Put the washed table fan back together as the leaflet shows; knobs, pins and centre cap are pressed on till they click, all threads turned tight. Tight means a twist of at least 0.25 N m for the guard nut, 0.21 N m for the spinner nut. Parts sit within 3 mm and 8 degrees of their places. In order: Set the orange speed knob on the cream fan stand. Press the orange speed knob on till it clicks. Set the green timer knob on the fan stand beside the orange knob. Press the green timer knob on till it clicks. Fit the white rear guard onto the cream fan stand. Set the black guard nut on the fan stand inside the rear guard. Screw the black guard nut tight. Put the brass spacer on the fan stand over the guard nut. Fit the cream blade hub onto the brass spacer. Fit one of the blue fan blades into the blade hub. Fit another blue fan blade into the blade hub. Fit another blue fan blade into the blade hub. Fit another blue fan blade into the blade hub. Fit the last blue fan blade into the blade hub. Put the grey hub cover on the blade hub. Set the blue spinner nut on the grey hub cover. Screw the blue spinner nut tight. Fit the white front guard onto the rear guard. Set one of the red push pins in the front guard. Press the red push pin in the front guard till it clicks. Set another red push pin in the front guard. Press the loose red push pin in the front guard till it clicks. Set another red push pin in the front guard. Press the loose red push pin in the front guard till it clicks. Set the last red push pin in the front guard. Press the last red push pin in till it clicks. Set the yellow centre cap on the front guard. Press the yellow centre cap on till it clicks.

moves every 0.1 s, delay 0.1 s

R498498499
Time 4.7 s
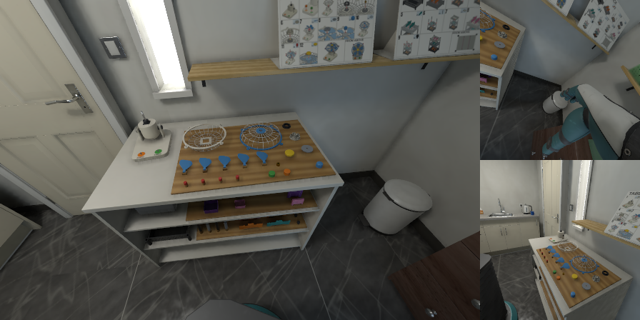C544 R652569307500600500530500596096t515488623i521606624m504606625r487607622l472604602e611503212 E518536

E490502
E466509
E432517
E399526
E377531
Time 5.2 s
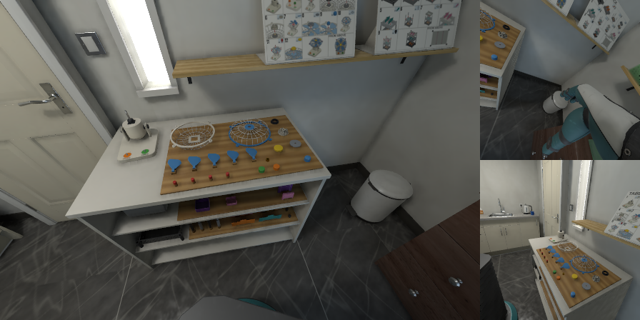C545 R643568322499600500519500598096t515488623i521606624m504606625r487607622l472604602e612502224 E512537

E374532
E389528
E419521
hold
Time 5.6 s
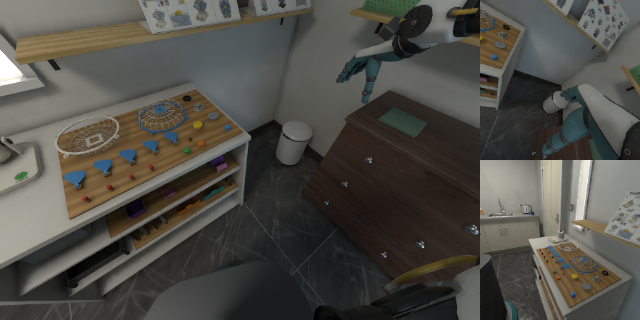C553 R574565381500600500466500594096t515488623i521606624m504606625r487607622l472604602e599499281 E480545

hold
hold
hold
hold
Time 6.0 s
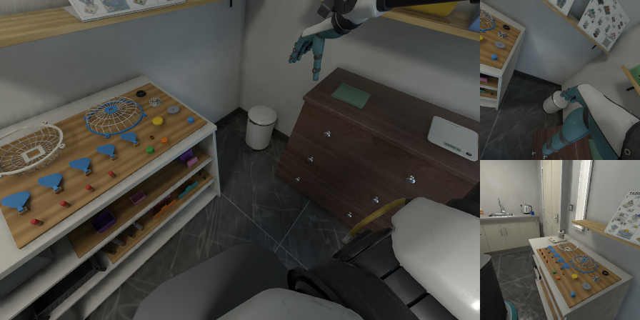C554 R557565388500600500456500590096t515488623i521606624m504606625r487607622l472604602e593499292 E474547

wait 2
R500496498
R500491498e500494500
R500482498501500500500e499485499
R500474497e496475499
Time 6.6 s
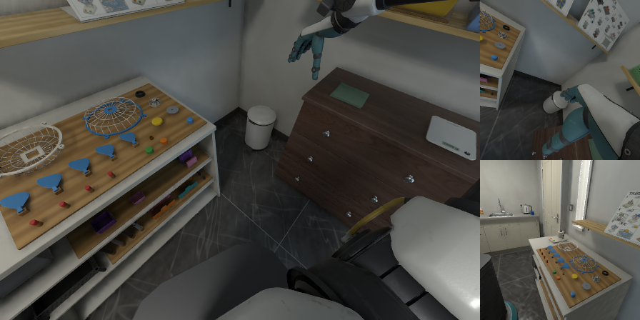C554 R557564389500600500456500590096t515488623i521606624m504606625r487607622l472604602e592498292 E474547

R500470497e493470499
R499468497e491468500
R499471498e492470501
R499474499e493472501
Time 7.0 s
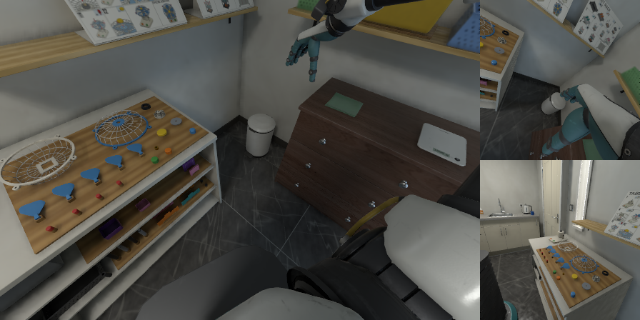C552 R555563392499600500456499590096t515488623i521606624m504606625r487607622l472604602e588499295 E474547

R500476499e495474502
R500473499e494473501
R499473499e495474501
R499475498e495475501
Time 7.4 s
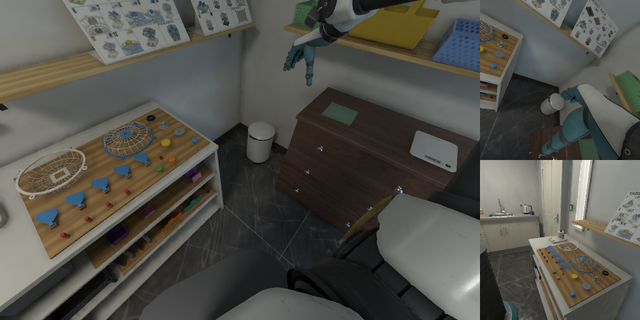C551 R553565396500600500456500590096t515488623i521606624m504606625r487607622l472604602e583498298 E474547

R499476499e496476502
R499476499e496476502
R499477499e496476502
R499477498e497476502
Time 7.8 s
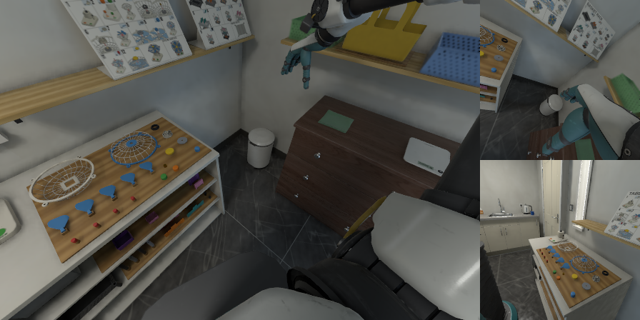C549 R551566399500600500455500590096t515488623i521606624m504606625r487607622l472604602e579498301 E474547

R499479498e498477503
R499484498500500500500e499482503
Re500491503
R499498499
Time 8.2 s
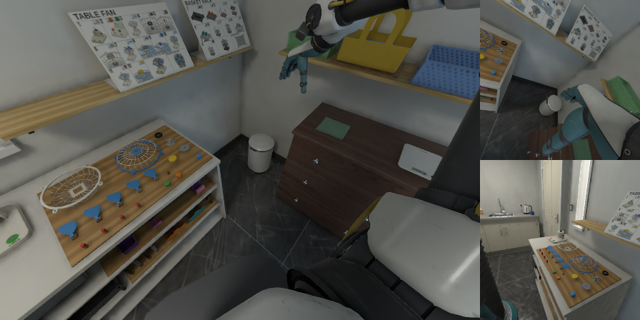C548 R550569401500600500455500590096t515488623i521606624m504606625r487607622l472604602e577498304 E474547

hold
hold
hold
hold
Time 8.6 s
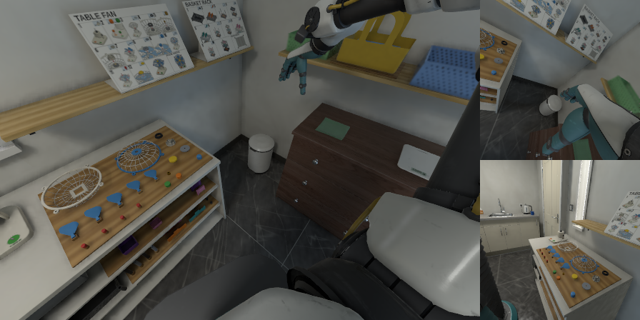C549 R550569401500600500455500590096t515488623i521606624m504606625r487607622l472604602e577498304 E474547

B501502504
B503509516
B506518532
B509528549
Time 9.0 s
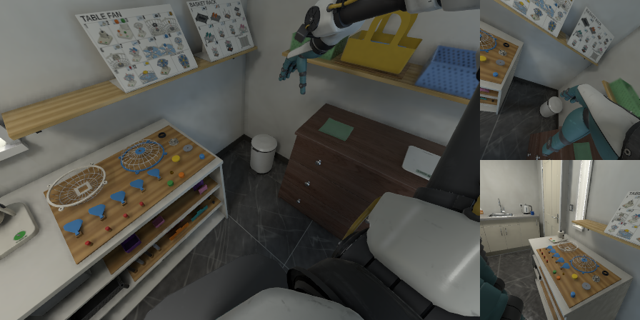C549 R549569401499600500455499590096t515488623i521606624m504606625r487607622l472604602e574497304 E474547

B511535561
B512540570
B512541573
B511540571
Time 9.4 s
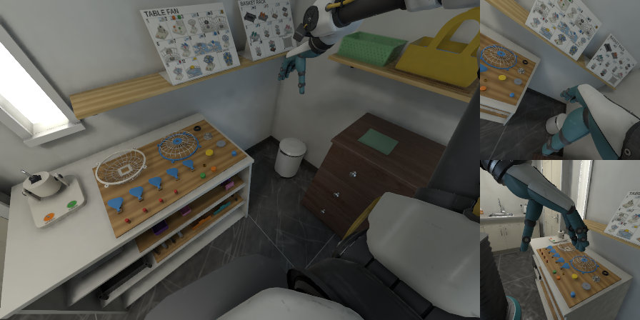C549 R549569401500600500455500589096t515488623i521606624m504606625r487607622l472604602e577497303 E474547

B510536563
R505498496 B509529552
B506519536
B503510519
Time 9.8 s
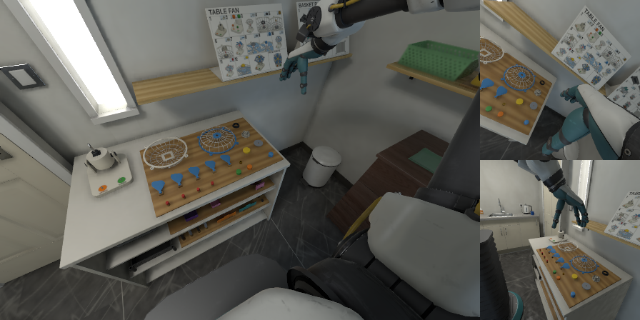C549 R551569401500600500455500590096t515488623i521606624m504606625r487607622l472604602e582498303 E474547

hold
hold
hold
hold
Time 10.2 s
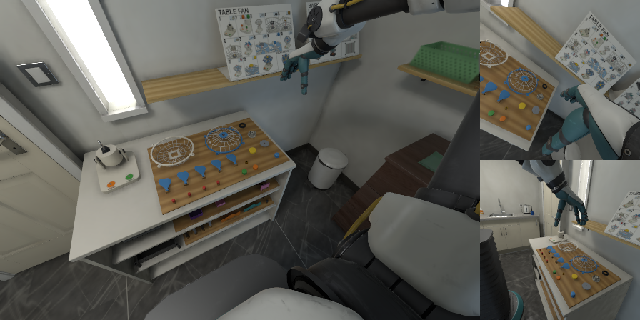C549 R551569401499600500455500590096t515488623i521606624m504606625r487607622l472604602e577498304 E474547

hold
hold
hold
hold
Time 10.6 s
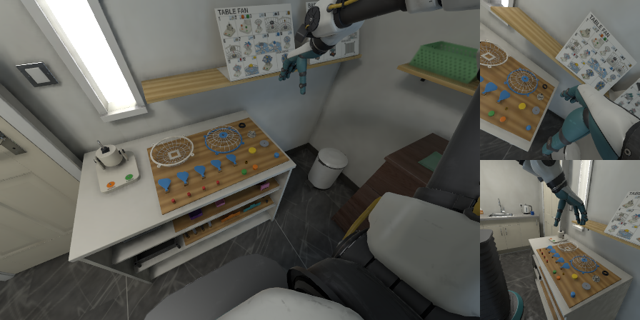C549 R550569401500600500455500590096t515488623i521606624m504606625r487607622l472604602e578498304 E474547

hold
hold
R501499498
R503499497
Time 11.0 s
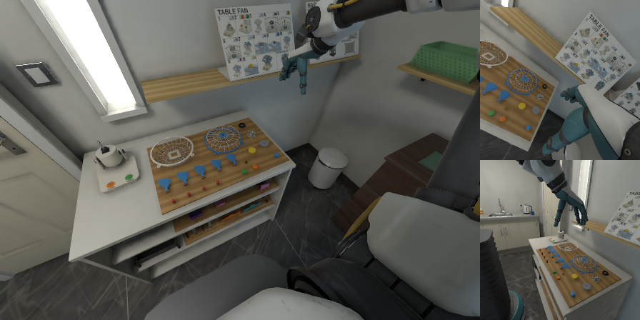C549 R550569401500600500455500590096t515488623i521606624m504606625r487607622l472604602e577498304 E474547

R507501497
R511502497
R516504497
R518505496499500500500
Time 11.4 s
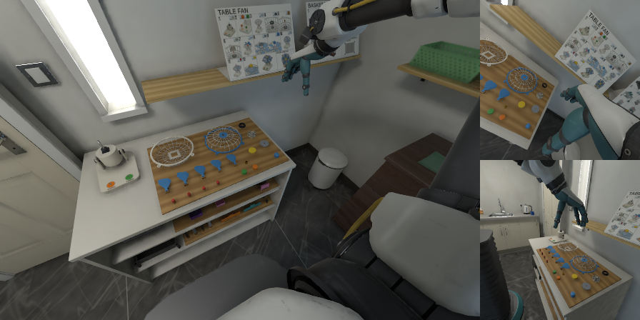C549 R553570401500600500455500590096t515488623i521606624m504606625r487607622l472604602e580499304 E474547

R521508495
R523510495499500499500
R524512495
R526515494499500499500
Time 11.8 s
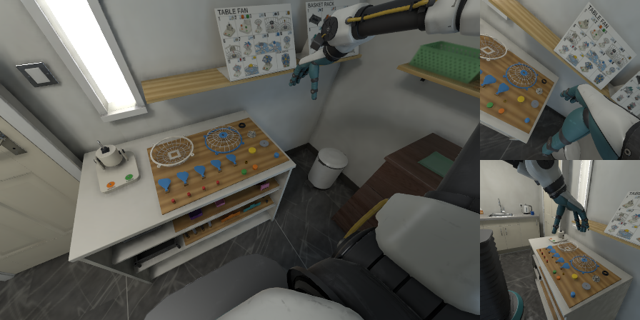C549 R561574400500600499455501589096t515488623i521606624m504606625r487607622l472604602e588504303 E474547

R527517494
R527521493499499500500
R526523493499499500500
R525527492
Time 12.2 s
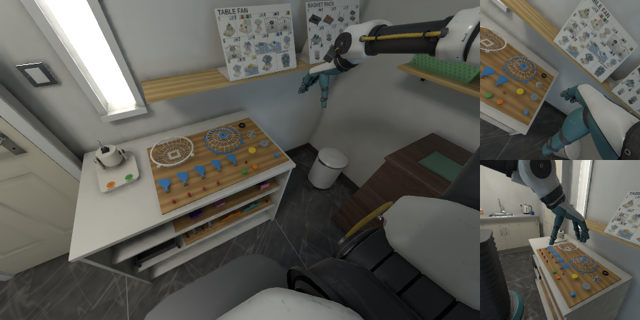C549 R573583398500600497455502589096t515488623i521606624m504606625r487607622l472604602e600517301 E474547

R523529492499499499500
R520532492
R517534492499499499500
R513536492
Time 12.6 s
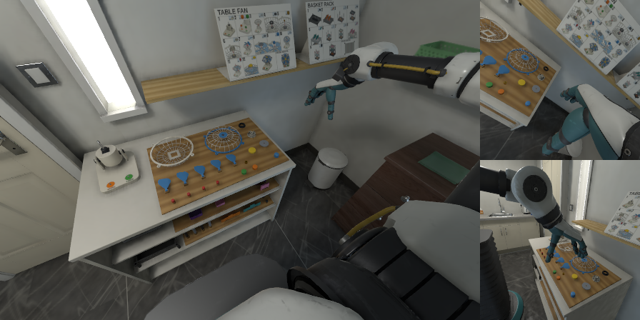C549 R581594396500600496454504589096t515488623i521606624m504606625r487607622l472604602e609533298 E474547

R510539493
R505540493500499500500e508555497
R501540494e504553498
R495540494500499499500e500555497
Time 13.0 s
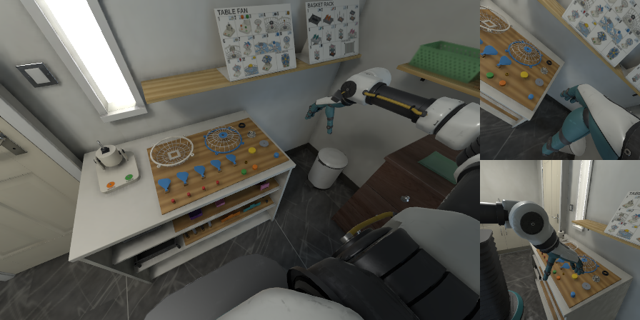C548 R584610394500600496453504588096t515488623i521606624m504606625r487607622l472604602e613554297 E474547

R490541494
R485540495500499499500
R481537497
R476535498501499500500
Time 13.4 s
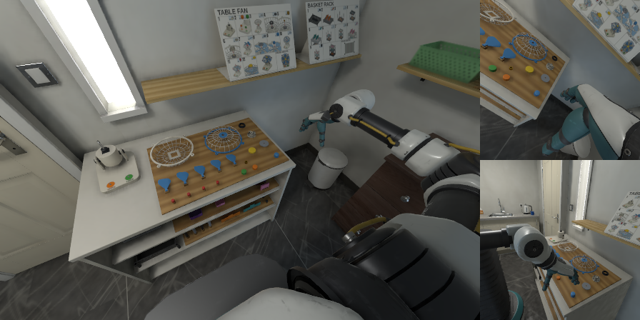C548 R579625393501600495452505588096t515488623i521606624m504606625r487607622l472604602e610575296 E474547

R472533499
R468530499
R465527499501500500500
R463523499
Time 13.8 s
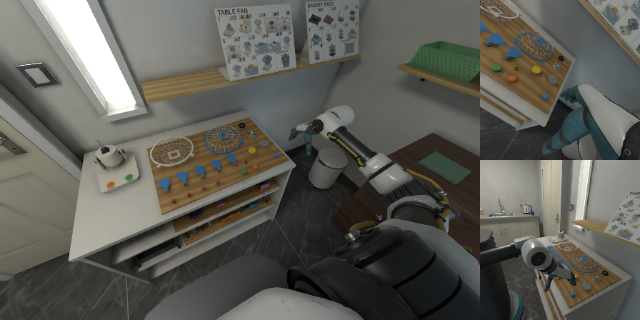C548 R568637392501600496452504587096t515488623i521606624m504606625r487607622l472604602e601594296 E474547

R462520499501500500500
R461516499501500500500
R460513499502500500500
R460510499
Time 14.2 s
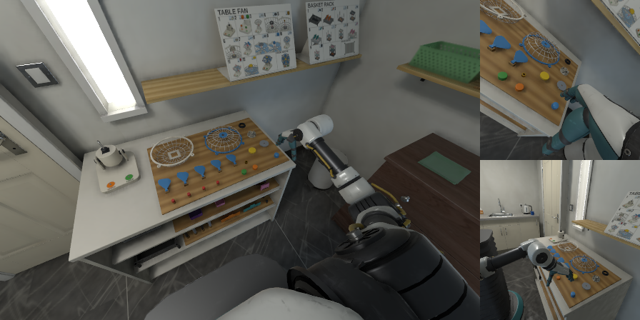C548 R554645392501600498452503588096t515488623i521606624m504606625r487607622l472604602e587608297 E474547

R461507499
R463504498501501500500
R465502498
R467500497
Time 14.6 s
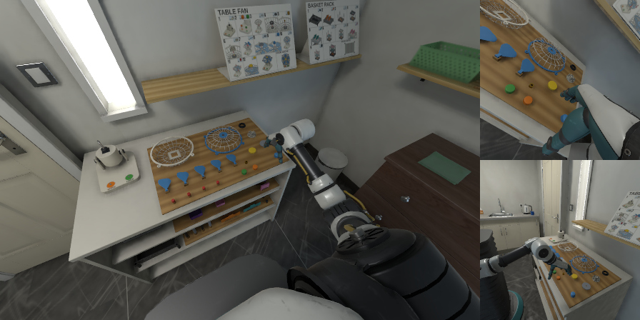C549 R541647392501600499452501588096t515488623i521606624m504606625r487607622l472604602e574617297 E474547

R470500497
R473498497501501500500
R476497497
R479496497
